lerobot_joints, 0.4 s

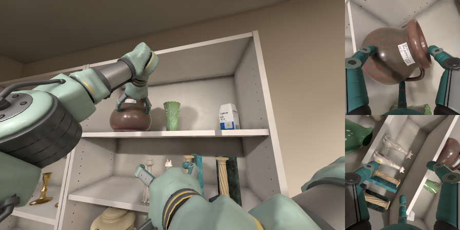R joints 128 8 -74 128 84 -114 136, 405 117 124, 88 47 -6, 5 3 100, 116, tips 0 -66 147, 57 33 147, -57 33 147. L joints 153 12 -107 36 -147 110 5, 555 319 389, 75 59 -30, 23 18 96, 121, tips 0 68 147, 59 -35 146, -59 -35 147. Torso joints 499. Camera 104 19 227, 95 24 21, 25 -97 0
{"right_j1.pos": 128.5, "right_j2.pos": 8.3, "right_j3.pos": -74.1, "right_j4.pos": 127.6, "right_j5.pos": 84.4, "right_j6.pos": -114.3, "right_j7.pos": 135.6, "right_grip.pos": 81, "right_thumb_x.pos": 0.0, "right_thumb_y.pos": -65.6, "right_thumb_z.pos": 146.7, "right_index_x.pos": 57.0, "right_index_y.pos": 32.6, "right_index_z.pos": 146.7, "right_middle_x.pos": -57.3, "right_middle_y.pos": 33.1, "right_middle_z.pos": 146.7, "left_j1.pos": 152.6, "left_j2.pos": 11.5, "left_j3.pos": -107.0, "left_j4.pos": 35.6, "left_j5.pos": -146.6, "left_j6.pos": 110.1, "left_j7.pos": 5.1, "left_grip.pos": 85, "left_thumb_x.pos": 0.0, "left_thumb_y.pos": 68.1, "left_thumb_z.pos": 147.1, "left_index_x.pos": 59.3, "left_index_y.pos": -35.0, "left_index_z.pos": 146.1, "left_middle_x.pos": -59.2, "left_middle_y.pos": -35.3, "left_middle_z.pos": 146.7, "t1.pos": 499.4}

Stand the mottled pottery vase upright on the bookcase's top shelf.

{"right_j1.pos": 127.8, "right_j2.pos": 8.2, "right_j3.pos": -74.2, "right_j4.pos": 127.2, "right_j5.pos": 83.7, "right_j6.pos": -114.0, "right_j7.pos": 135.0, "right_grip.pos": 81, "right_thumb_x.pos": 0.0, "right_thumb_y.pos": -65.8, "right_thumb_z.pos": 146.6, "right_index_x.pos": 56.5, "right_index_y.pos": 33.4, "right_index_z.pos": 146.6, "right_middle_x.pos": -56.8, "right_middle_y.pos": 32.8, "right_middle_z.pos": 146.8, "left_j1.pos": 150.9, "left_j2.pos": 15.6, "left_j3.pos": -108.0, "left_j4.pos": 42.6, "left_j5.pos": -149.0, "left_j6.pos": 103.8, "left_j7.pos": 13.4, "left_grip.pos": 78, "left_thumb_x.pos": 0.0, "left_thumb_y.pos": 69.1, "left_thumb_z.pos": 147.1, "left_index_x.pos": 57.7, "left_index_y.pos": -34.0, "left_index_z.pos": 146.5, "left_middle_x.pos": -56.2, "left_middle_y.pos": -33.3, "left_middle_z.pos": 147.7, "t1.pos": 499.9}
